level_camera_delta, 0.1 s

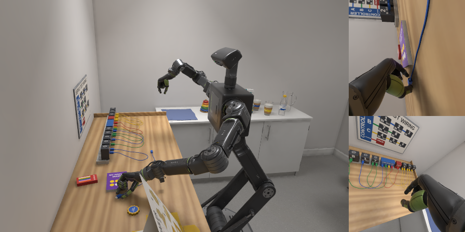R -68 451 1691, -4 100 -4, -91 -2 42, 7, tips 15 31 125, 15 63 125, 7 44 74, -10 40 66, -21 39 59. L -231 766 977, -56 65 -52, 72 7 -69, 13, tips 14 -27 124, 15 -67 126, 7 -44 74, -10 -40 66, -22 -39 59. Base. Camera 781, 1 35 94, 100 -3 0

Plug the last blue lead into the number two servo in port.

R500500500500500500499t500500500i500501500m500500499r500500500l500500499 L500502500500500500499t501501501i500500500m500500499r500500499l500500500 B500500500
